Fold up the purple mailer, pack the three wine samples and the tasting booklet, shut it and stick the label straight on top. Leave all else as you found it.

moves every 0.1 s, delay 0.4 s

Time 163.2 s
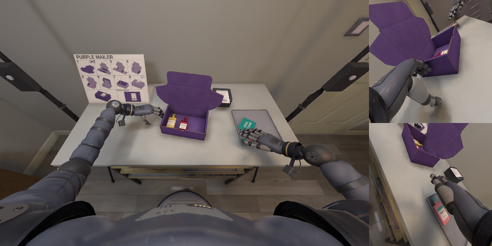C555 R587641309492599511443486581030t555604575i526644596m505653602r482645597l460623585e627584210 L456646358538592504413537469077t515499624i521407625m504407625r488406621l472405607e404611274 E500554

R509503497
hold
hold
hold
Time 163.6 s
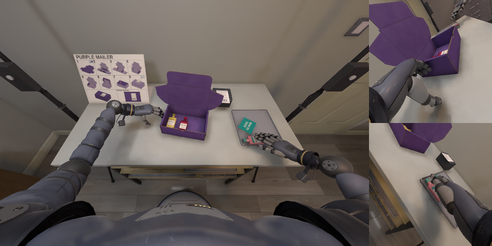C555 R604646305493599513455486588030t555604575i526644596m505653602r482645597l460623585e622586202 L456646358538592504413537469077t515499624i521407625m504407625r488406621l472405607e404611274 E500554

hold
R498513501
R496524502
R496523501
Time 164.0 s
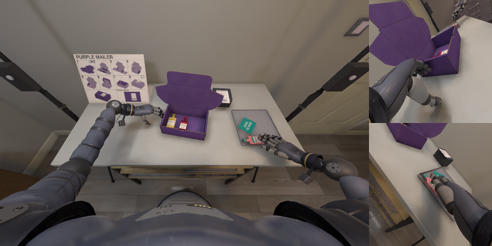C555 R606647304494599513458486589030t555604575i526644596m505653602r482645597l460623585e622586201 L456646358538592504413537469077t515499624i521407625m504407625r488406621l472405607e404611274 E500554

R499516501
R505508503
R511502506
R513500507
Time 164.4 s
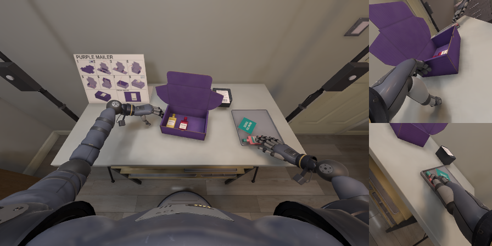C555 R605653305494599513457486589030t555604575i526644596m505653602r482645597l460623585e621588202 L456646358538592504413537469077t515499624i521407625m504407625r488406621l472405607e404611274 E500554

R513500508
R513500508m499499501
R513500507
R513500507
